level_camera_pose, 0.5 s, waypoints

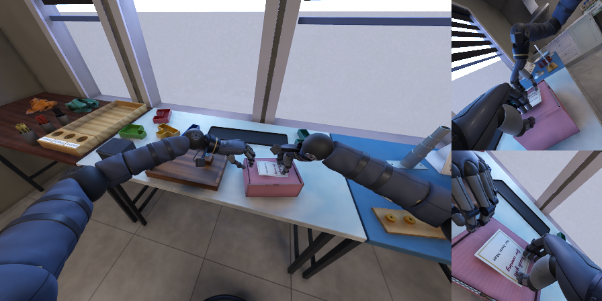R 224 457 432, -1 100 2, -2 -2 100, 35, tips 15 22 125, 21 73 126, 4 72 125, -13 72 122, -27 74 109. L 80 441 426, 50 86 1, -86 50 -1, 14, tips 15 -32 124, 21 -61 125, 4 -61 125, -13 -61 121, -28 -64 109. Base. Head 4 41. Camera 557, 0 65 76, 100 0 0
R556614358499600502498498600035t500500500i500500500m500500500r500500500l500500500 L520610356550586501414550499014t500500500i500500500m500500500r500500500l500500500 B500500500 E500500

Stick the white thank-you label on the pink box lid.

R554615358500600500499500600034t500500499i499497500m500499500 L513621356553585500415553499014i500501500
